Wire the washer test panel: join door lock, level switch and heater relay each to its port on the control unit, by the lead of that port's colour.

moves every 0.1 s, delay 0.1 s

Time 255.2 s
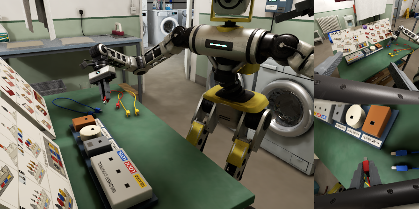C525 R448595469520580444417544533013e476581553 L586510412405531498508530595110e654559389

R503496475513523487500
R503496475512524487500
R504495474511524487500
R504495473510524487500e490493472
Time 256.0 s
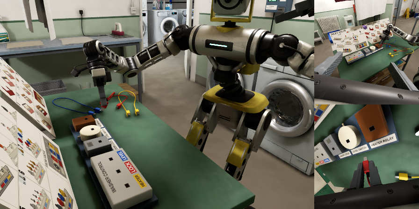C525 R452591447519589459479544587013e466576528 L586510412405531498508530595110e654559389

R504495472506526487500
R504494472505525487500
R504494471504525487500
R505494471504525486500
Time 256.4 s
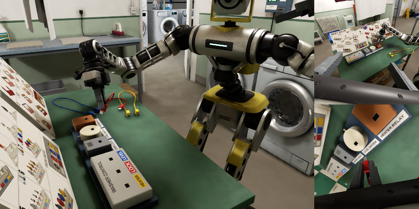C525 R453589435522589460522536591013e465574516 L586510412405531498508530595110e654559389

R505494471504525486500
R504494471503525486500
R504494471503525485500
R504493470503525484500
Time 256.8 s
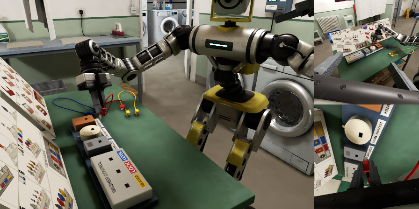C525 R455587422525587457559522578013e467573504 L586510412405531498508530595110e654559389

R504496471502523484500
R500508474501518488500
R496521479501512492500
R495523486500506496500
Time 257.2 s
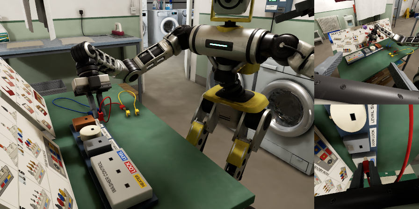C525 R457586410528583451584503554013e470572495 L586510412405531498508530595110e654559389

R496517493
R497509498500501500500
hold
R500500500
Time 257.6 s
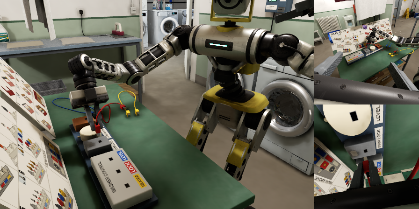C525 R455594406529582450587500549013e472573493 L586510412405531498508530595110e654559389

hold
hold
hold
hold
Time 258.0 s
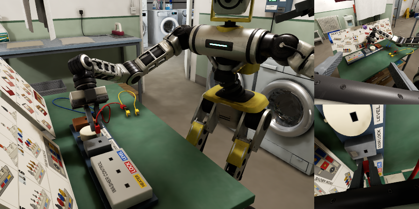C525 R455594406529582450587500549013e472573493 L586510412405531498508530595110e654559389

hold
hold
hold
hold
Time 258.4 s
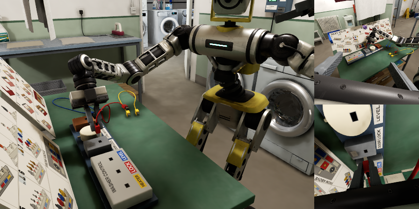C525 R455594406529582450587500549013e472573493 L586510412405531498508530595110e654559389

hold
hold
hold
hold
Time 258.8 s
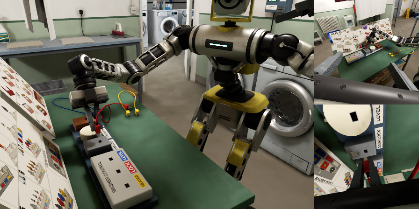C525 R455594406529582450587500549013e472573493 L586510412405531498508530595110e654559389

hold
hold
hold
hold
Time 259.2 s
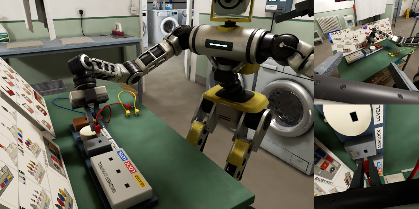C525 R455594406529582450587500549013e472573493 L586510412405531498508530595110e654559389

hold
hold
hold
R500501500
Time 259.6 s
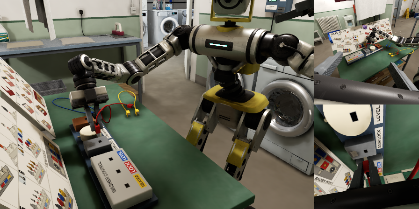C525 R455594406529582450587500549013e472573493 L586510412405531498508530595110e654559389

R502505500
R503509501500499500500
R502510501
R501509500
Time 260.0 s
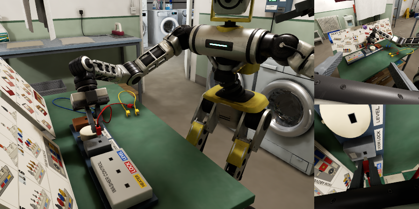C525 R456596406529582450587500550013e472574494 L586510412405531498508530595110e654559389

R500508499
R500508500
R500508500
R500508500
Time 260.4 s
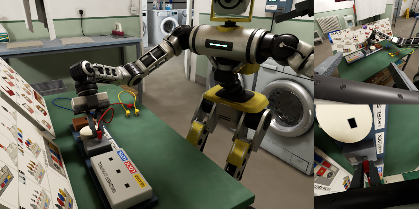C525 R456599406529582450587500550013e473575494 L586510412405531498508530595110e654559389

R500507500
hold
hold
R500507500
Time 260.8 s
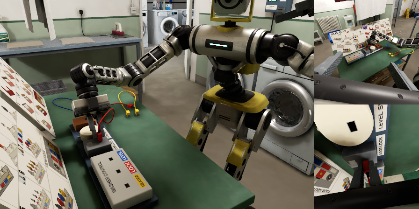C525 R456601406529581450587500550013e473576494 L586510412405531498508530595110e654559389

R500511500
R500514500
R500515501
R500515501
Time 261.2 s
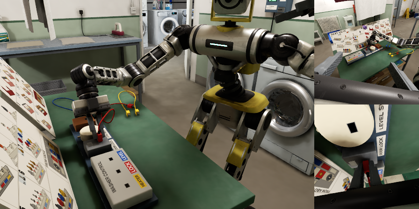C525 R456602406529581449586500550013e473577495 L586510412405531498508530595110e654559389

R500510501
R500505500e503503498
R500499500
R500498500
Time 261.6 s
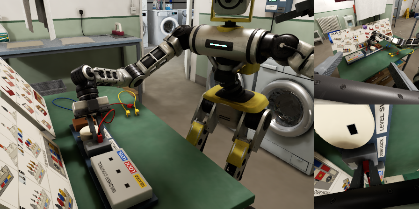C525 R456603406529581450587500550013e474577494 L586510412405531498508530595110e654559389

hold
hold
R500498501499500500519
hold
R500498501500500500500
